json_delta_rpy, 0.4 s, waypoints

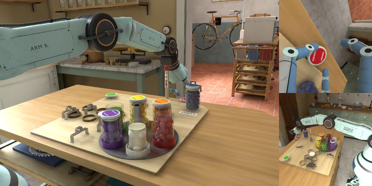R 825 -144 51, 52 -13 -85, 43 -82 38, 75, tips 0 -26 147, 38 22 147, -56 33 147. Base. Camera -143 -511 366, 81 51 -30, 52 -85 -4

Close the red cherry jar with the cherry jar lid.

{"arm": {"position": {"x": 0.6, "y": 0.4, "z": -26.5}, "rotation": {"roll": -0.1, "pitch": 0.4, "yaw": 0.4}, "thumb": {"thumb_x": 0.0, "thumb_y": -1.6, "thumb_z": -0.2}, "index": {"index_x": 0.5, "index_y": 0.5, "index_z": 0.0}, "middle": {"middle_x": 0.7, "middle_y": -0.6, "middle_z": 0.5}}, "base": {"forward": 0.1, "left": 0.0, "turn_left": 0.0}}
